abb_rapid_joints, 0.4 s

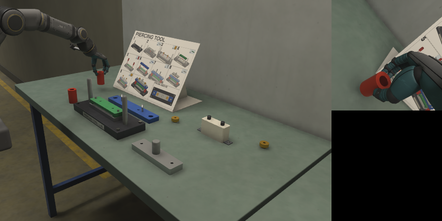R joints -13 46 5 66 -19 32 24, 656 167 87, 0 0 -100, 100 8 0, 28, tips 13 18 104, 20 59 105, 6 58 105. Torso joints 544. Base. Camera 1 -1093 500, 59 70 -40, 77 -64 2
MoveAbsJ [-13.3,46.2,5.1,66.4,-19.5,32.1,24.2], vmax, fine, tool0;
g_MoveTo 27.7;
Set_thumb [12.8,18.3,104.1];
Set_index [19.8,59.1,105.0];
Set_middle [5.6,58.0,105.0];
Set_torso [544.5];
Set_base [0.0,0.0,0.0];

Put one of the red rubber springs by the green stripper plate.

MoveAbsJ [13.7,27.6,25.5,86.7,-5.9,31.5,-10.0], vmax, fine, tool0;
g_MoveTo 12.9;
Set_thumb [13.8,33.7,100.2];
Set_index [18.8,51.0,103.2];
Set_middle [5.3,49.9,102.3];
Set_base [0.0,0.1,0.0];
